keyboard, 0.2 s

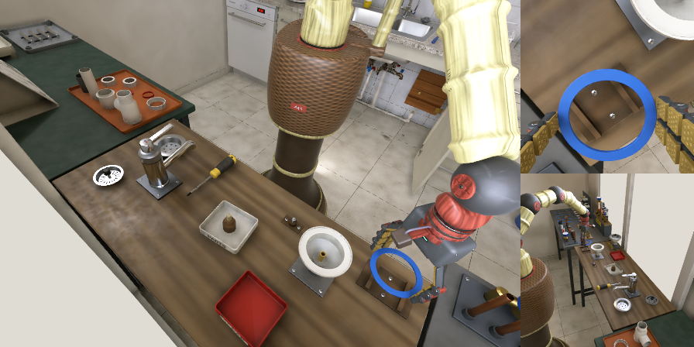R 328 526 222, 0 100 -1, -29 1 96, 107. Base. Camera 621, 5 73 68, 100 -6 0

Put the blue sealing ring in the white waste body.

> a29 r31 w7 q4 x8
